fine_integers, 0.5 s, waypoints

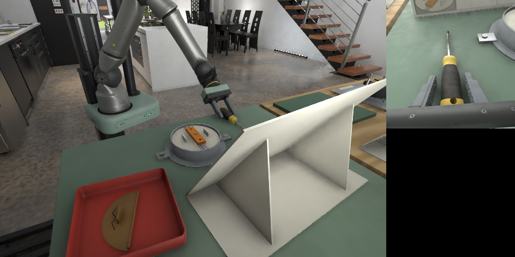R 546 234 18, 79 -21 -57, -25 -97 0, 48. Base. Camera 981 -338 388, -63 57 -52, 68 74 -1
54572,23432,1757,26656,-3452,13888,4772,0,0,0

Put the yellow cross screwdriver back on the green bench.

54919,23333,2453,26819,-3059,13967,26,1,3,0
